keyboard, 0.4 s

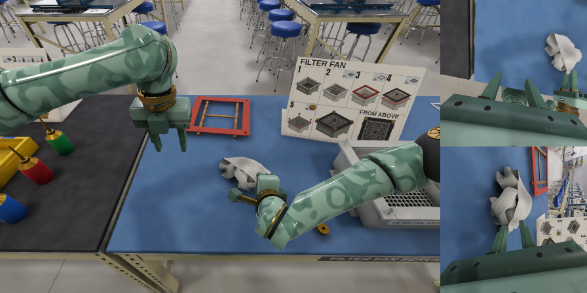R 118 486 322, 3 57 82, 1 -82 57, 25. L -118 333 323, 0 100 0, 100 0 -1, 49. Base. Head 0 46. Camera 552, 0 72 69, 100 0 0

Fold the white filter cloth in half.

R> r3 w1 x18
